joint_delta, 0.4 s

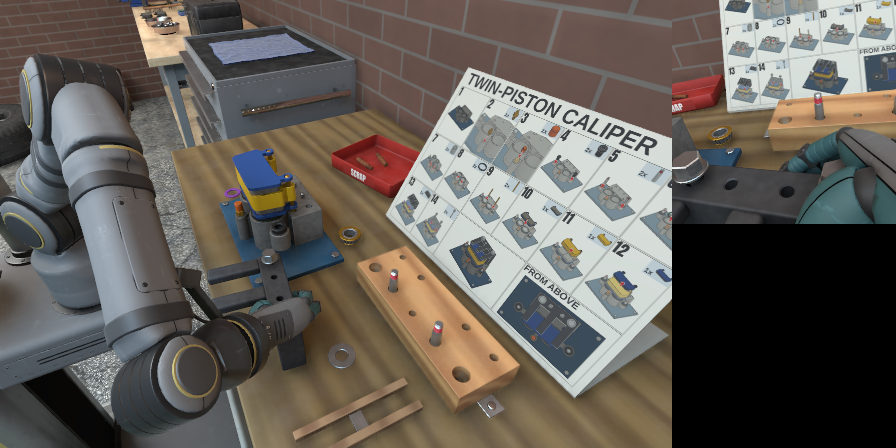R joints 44 37 -36 94 69 98 -66, 322 -283 65, 11 79 -60, 98 -20 -8, 32, tips 7 16 104, 18 61 105, 5 62 106. Torso joints 453. Base. Camera 252 -620 457, 33 72 -62, 90 -44 -3

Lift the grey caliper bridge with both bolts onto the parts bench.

R501501501500501501500542t509475499i501520500m500517499 B500500500
